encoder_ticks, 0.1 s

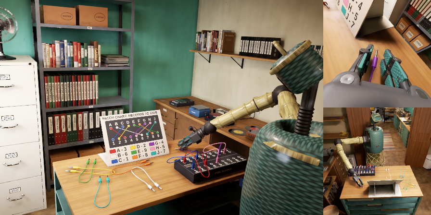R joints 126 58 23 95 -13 -9 116, 858 -462 862, 66 38 -65, 50 -87 0, 31. Torso joints 599. Camera -149 907 1575, 64 -72 -26, -74 -67 5
3476,2708,2305,3133,1896,1950,3366,31,599

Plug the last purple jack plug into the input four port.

3466,2710,2312,3132,1896,1953,3362,31,599
